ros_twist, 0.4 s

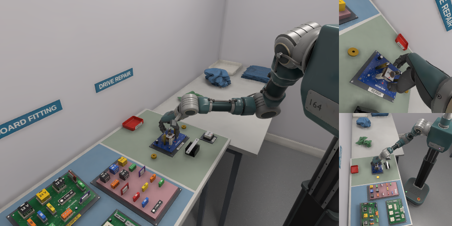R 340 -480 65, -13 -12 -98, 69 -72 0, 58, tips 15 10 124, 24 83 126, 6 84 126, -10 40 66, -22 39 60. Base. Camera 542 304 681, -21 -82 -53, -97 24 1

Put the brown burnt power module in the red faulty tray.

twist: {linear: {x: 0.000, y: 0.000, z: -0.042}, angular: {x: -0.01, y: 0.00, z: 0.00}}
gripper: {position: 0.058}
thumb: {thumb_x: 0.000, thumb_y: 0.000, thumb_z: 0.000}
index: {index_x: 0.000, index_y: 0.000, index_z: 0.000}
middle: {middle_x: 0.000, middle_y: 0.000, middle_z: 0.000}
ring: {ring_x: 0.000, ring_y: 0.000, ring_z: 0.000}
little: {little_x: 0.000, little_y: 0.000, little_z: 0.000}
cmd_vel: {linear: {x: 0.000, y: 0.000}, angular: {z: 0.000}}
